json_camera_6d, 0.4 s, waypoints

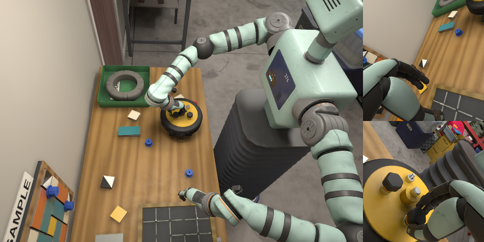R -25 -31 1097, -8 56 82, 95 -22 24, 26, tips 13 20 104, 20 59 105, 6 58 105. L 38 268 786, -8 56 82, 86 46 -23, 47, tips 13 -9 105, 20 -69 106, 6 -69 105. Base. Camera 1898, 9 -56 -83
{"right": {"position": [-0.025, -0.031, 1.097], "rotation": [-0.316, -0.797, 0.515, 0.945, -0.218, 0.243], "gripper": 0.026, "thumb": [0.013, 0.020, 0.104], "index": [0.020, 0.059, 0.105], "middle": [0.006, 0.058, 0.105]}, "left": {"position": [0.038, 0.268, 0.786], "rotation": [0.507, -0.688, 0.520, 0.858, 0.461, -0.226], "gripper": 0.047, "thumb": [0.013, -0.009, 0.105], "index": [0.020, -0.069, 0.106], "middle": [0.006, -0.069, 0.105]}, "base": [0.000, 0.000, 0.000]}

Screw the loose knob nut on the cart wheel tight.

{"right": {"position": [-0.026, -0.031, 1.098], "rotation": [-0.489, -0.747, 0.450, 0.868, -0.367, 0.333], "gripper": 0.009, "thumb": [0.013, 0.027, 0.104], "index": [0.020, 0.057, 0.105], "middle": [0.006, 0.055, 0.104]}, "left": {"position": [0.038, 0.268, 0.787], "rotation": [0.507, -0.687, 0.520, 0.858, 0.461, -0.227], "gripper": 0.047, "thumb": [0.013, -0.010, 0.105], "index": [0.020, -0.068, 0.106], "middle": [0.005, -0.068, 0.105]}, "base": [0.000, 0.000, 0.000]}
